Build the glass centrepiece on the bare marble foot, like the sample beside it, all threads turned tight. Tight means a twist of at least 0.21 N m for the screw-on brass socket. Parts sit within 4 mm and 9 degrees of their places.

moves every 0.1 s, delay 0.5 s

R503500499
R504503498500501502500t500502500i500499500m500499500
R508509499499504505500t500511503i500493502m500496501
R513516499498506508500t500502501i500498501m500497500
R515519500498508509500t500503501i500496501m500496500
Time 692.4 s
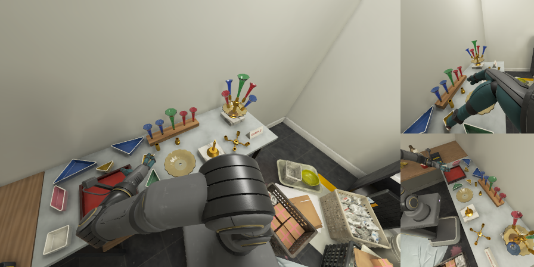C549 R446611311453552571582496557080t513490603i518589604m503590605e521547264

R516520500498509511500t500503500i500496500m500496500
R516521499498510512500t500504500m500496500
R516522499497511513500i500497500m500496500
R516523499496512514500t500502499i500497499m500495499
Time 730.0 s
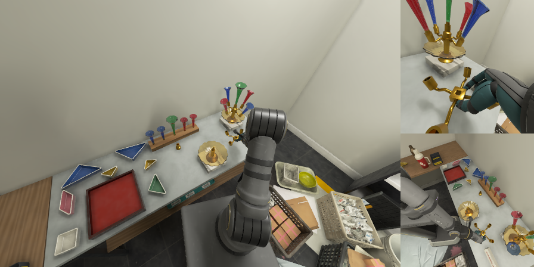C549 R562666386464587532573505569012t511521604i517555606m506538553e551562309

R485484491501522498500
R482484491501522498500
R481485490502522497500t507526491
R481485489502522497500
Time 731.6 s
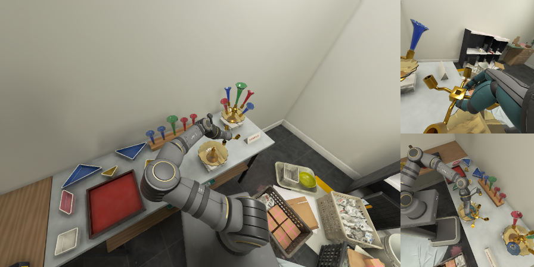C549 R538648372516587547596498471013t513521604i515555605m506538553e484586283

R482497486504522498500t499526491
R485500487504522498500
R487503489504521498500t498525491
R492506492504519498500
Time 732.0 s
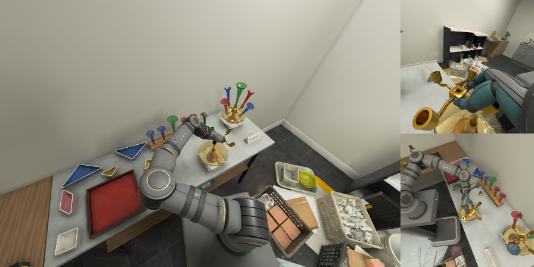C549 R529644365532584543583497444012t519521604i512555605m506538553e481591280

R496508495503515499500
hold
R501503499501504500500
Rt499526490i505475489
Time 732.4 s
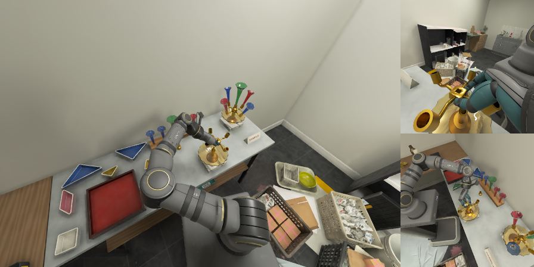C549 R522643360544582536565499424013t518521604i512555605m506538553e481595282

hold
hold
hold
hold
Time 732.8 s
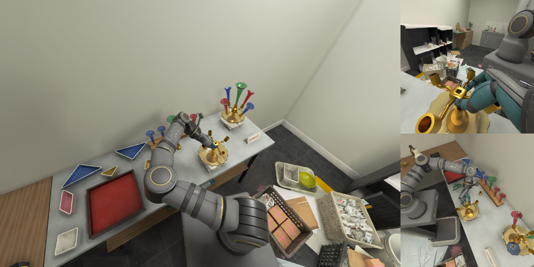C549 R520646358551580531551500414013t516521604i512555605m506538553e481597286

R502500498
hold
hold
hold
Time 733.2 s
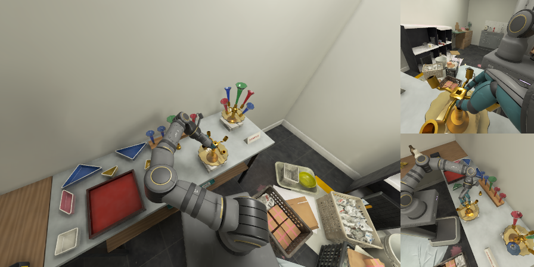C549 R520646358552580531551500414013t513521604i512555605m506538553e481598286

hold
hold
hold
R501501498502500497500
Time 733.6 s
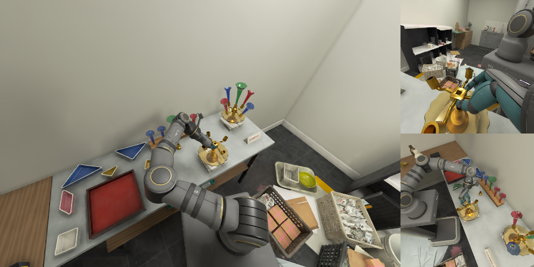C549 R520646358552580531551500414013t512521604i512555605m506538553e481598286

R500503497503501494500
R499505497504501493500
R499505497503501494500
R501507498
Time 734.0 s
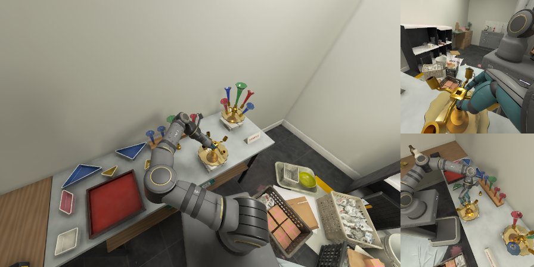C549 R520646358552580531551500414013t512521604i512555605m506538553e481598286

R502508498501500498500
R502507499
R502504499
hold
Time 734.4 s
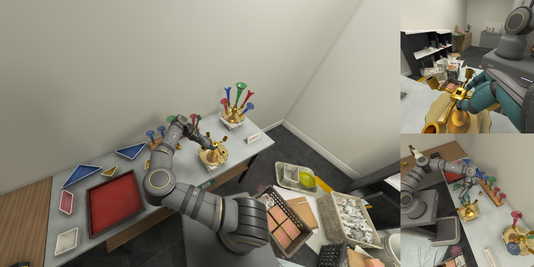C549 R520647357557575533550500414013t512521604i512555605m506538553e481600285

hold
hold
R502504499
R502509499
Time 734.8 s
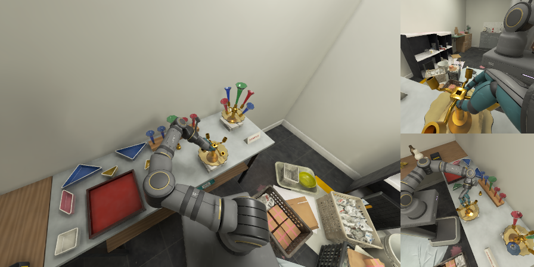C549 R519649357559573534550500413013t512521604i512555605m506538553e480603284

R502513499
R502513499
R502509499
hold
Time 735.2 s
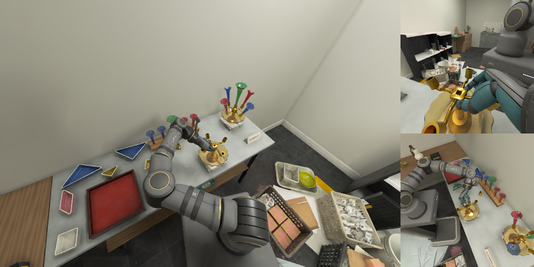C549 R519649357559573534550500413013t512521604i512555605m506538553e480603284

hold
hold
R502502498500497501500
R503504498500494500500t503520494i504480493
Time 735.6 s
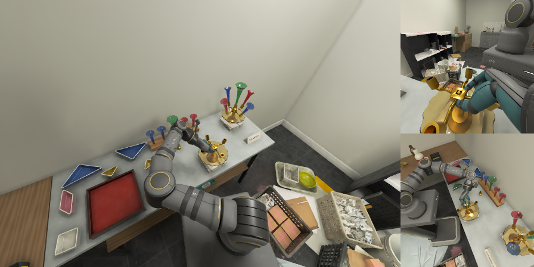C549 R519654357559573534550500414013t512521604i512555605m506538553e480604284

R503505498500494500500t501507499i501493499
R502504498t500499500i500501500
R502503499t500499500i499501500
Rt500499500i499501500
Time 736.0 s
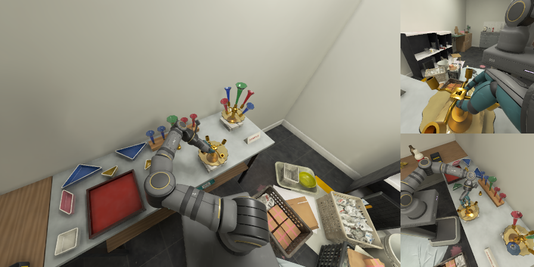C549 R519654357559573534550500414013t512521604i512555605m506538553e480605285

Rt501498500i500502500
Rt501497499i500503499
hold
R503499499t500498500
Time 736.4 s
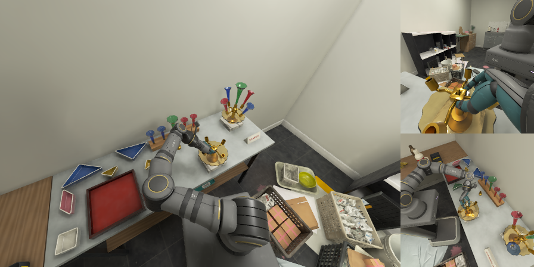C549 R520656357557573537555499417015t511519604i513557606m506538553e479605283

R503493499t500497500i500504500m500499504
R503484499t500497501i500505501m500498506e501501503
R502475499t501496501i500505501m499499507e501498503
R502470499i500503500m499500505e501496503
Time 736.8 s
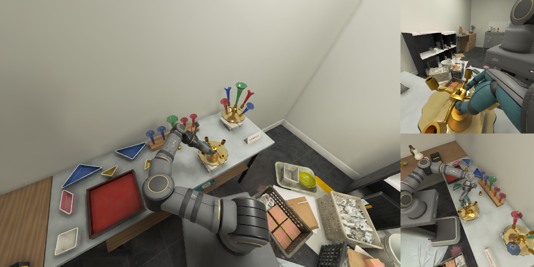C549 R519656357557573537555499417019t512517604i513559605m506538553e479605282

R502469500m500500504
R502472499
R502482500i500501500
Rt500501500
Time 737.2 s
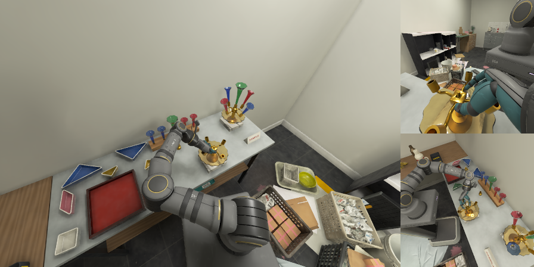C549 R520652357557573537555499417024t512514604i512564606m506536557e479604282

hold
hold
hold
Rt500498500i501504501m499500504
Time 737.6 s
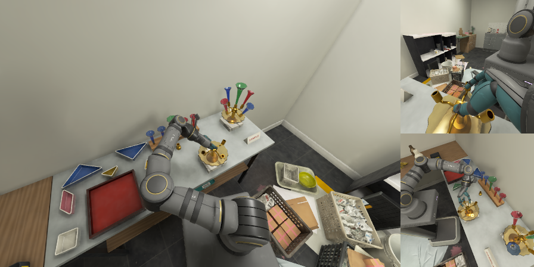C549 R519642357557573537555499417027t512511605i512566605m506536562e480600281

Rt500491500i503511501m499505519
Rt500483500i504515500m499524537
Rt500480498i505518498m499544537
Ri505512498m500547524
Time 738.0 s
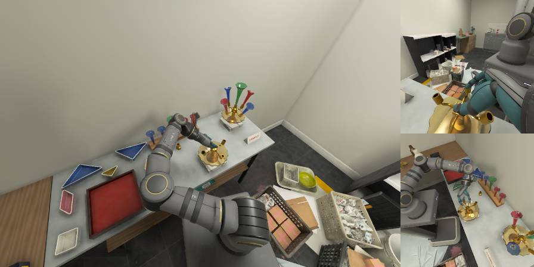C549 R519641357557573537555499417026t513512605i512567605m506536562e480599281

Ri504507498m502531507
Rm502516500
hold
hold
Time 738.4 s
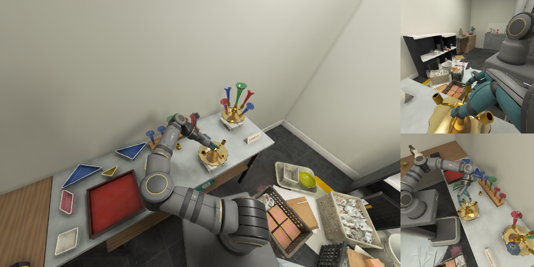C549 R519641357557573537555499417050t512500605i516579606m503547591e480599281

hold
hold
hold
hold
